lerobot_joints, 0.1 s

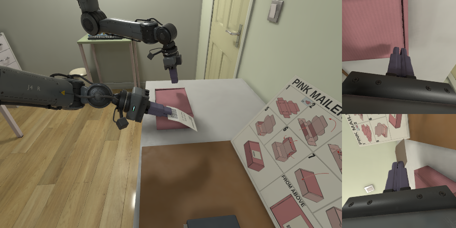R joints -11 38 -67 101 64 -12 -61, 347 -211 159, 94 -1 -34, -34 0 -94, 0. L joints -2 7 -27 97 -5 -83 16, 408 97 125, 17 -1 -98, 29 96 4, 3. Torso joints 726. Base. Camera 308 -689 495, 9 81 -58, 99 -10 0
{"right_j1.pos": -11.3, "right_j2.pos": 38.4, "right_j3.pos": -67.3, "right_j4.pos": 100.5, "right_j5.pos": 64.0, "right_j6.pos": -11.8, "right_j7.pos": -60.6, "right_grip.pos": 0, "left_j1.pos": -2.3, "left_j2.pos": 6.6, "left_j3.pos": -27.2, "left_j4.pos": 97.0, "left_j5.pos": -5.3, "left_j6.pos": -82.9, "left_j7.pos": 16.2, "left_grip.pos": 3, "t1.pos": 726.0, "forward.pos": 0.0, "left.pos": 0.0, "turn_left.pos": 0.0}

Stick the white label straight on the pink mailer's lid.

{"right_j1.pos": -10.5, "right_j2.pos": 30.7, "right_j3.pos": -68.2, "right_j4.pos": 98.0, "right_j5.pos": 65.1, "right_j6.pos": -11.8, "right_j7.pos": -66.1, "right_grip.pos": 0, "left_j1.pos": -2.3, "left_j2.pos": 6.6, "left_j3.pos": -27.1, "left_j4.pos": 97.1, "left_j5.pos": -5.3, "left_j6.pos": -82.9, "left_j7.pos": 16.1, "left_grip.pos": 7, "t1.pos": 726.0, "forward.pos": 0.0, "left.pos": 0.0, "turn_left.pos": 0.0}
